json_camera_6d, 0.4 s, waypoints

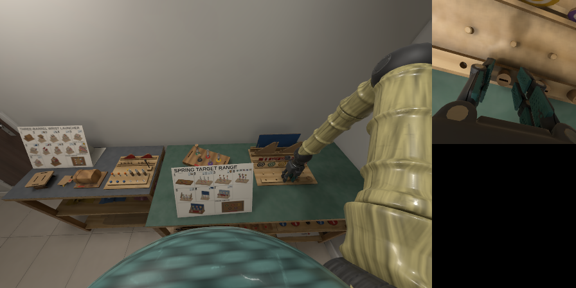R 470 220 939, 1 70 71, 100 -3 2, 42. Base. Camera 1664, 0 -70 -71
{"arm": {"position": [0.470, 0.220, 0.939], "rotation": [-0.032, -0.709, 0.704, 0.999, -0.028, 0.018], "gripper": 0.042}, "base": [0.000, 0.000, 0.000]}

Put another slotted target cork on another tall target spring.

{"arm": {"position": [0.470, 0.219, 0.938], "rotation": [-0.032, -0.713, 0.701, 0.999, -0.028, 0.018], "gripper": 0.002}, "base": [0.000, 0.000, 0.000]}
